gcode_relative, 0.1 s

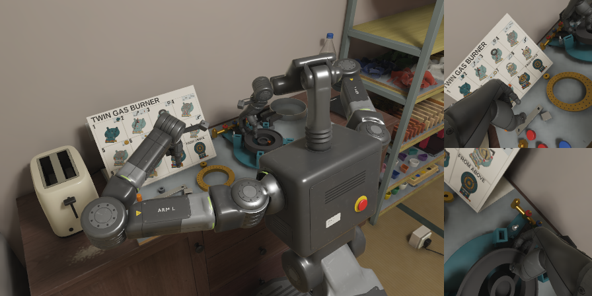R 511 -117 79, -28 -4 -96, 95 15 -28, 24, tips 14 26 125, 25 64 125, 6 65 125, -10 43 56, -22 42 51. L 420 252 168, 0 0 -100, -97 26 0, 10, tips 15 -29 124, 15 -65 125, 7 -43 74, -10 -40 66, -21 -39 59. Base. Camera -425 557 847, 71 -40 -59, -53 -85 -5

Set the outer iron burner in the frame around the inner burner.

T1 G91 G1 X0.0 Y0.0 Z0.0 A0.0 B0.0 C0.0 S8.8
T2 G91 G1 X0.0 Y0.0 Z0.0 A0.0 B0.0 C0.0 S10.0
